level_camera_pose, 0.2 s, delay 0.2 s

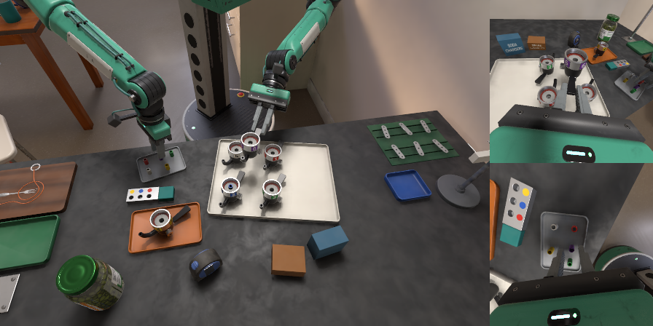R -259 610 517, -10 99 -9, -65 0 76, 28. L 41 538 536, -31 49 -82, -93 0 36, 17. Camera 655, 0 79 61, 100 0 0
R435652379490599491435500576028 L510634384469549418407500536017

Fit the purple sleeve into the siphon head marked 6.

R435653379490599491435500576028 L510634384469548418407500536000
